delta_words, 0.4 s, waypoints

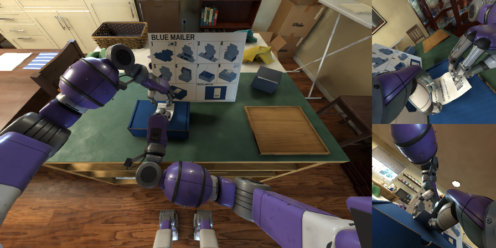R -95 392 289, 9 53 84, 6 -85 53, 0, tips 16 40 124, 22 51 126, 4 52 126, -13 45 121. L -105 407 368, -6 100 0, -99 -6 -13, 35, tips 15 -21 124, 21 -70 125, 4 -71 125, -12 -72 122. Base. Head 0 57. Camera 496, 0 84 54, 100 0 0

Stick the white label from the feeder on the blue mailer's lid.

R right 0t500498500i500502500m500503500r500503500 L left 2 down 4 tipleft 1 open 3t500499500i500496501m500497501 B500500500
